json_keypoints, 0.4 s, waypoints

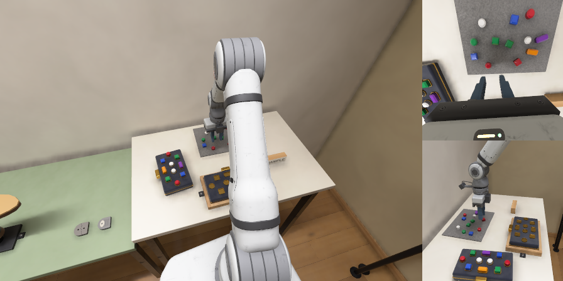R 601 -134 96, 0 0 -100, -7 -100 0, 30. Base. Camera -1 122 778, 64 -24 -73, -35 -94 0
{"arm": {"points": [600.6, -133.4, 216.0, 602.4, -108.9, 95.9, 598.9, -158.7, 96.1]}, "base": [0.0, 0.0, 0.000]}

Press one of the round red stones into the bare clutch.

{"arm": {"points": [622.3, -120.3, 177.7, 624.9, -95.6, 57.7, 620.7, -145.3, 57.7]}, "base": [-0.1, 0.0, 0.000]}
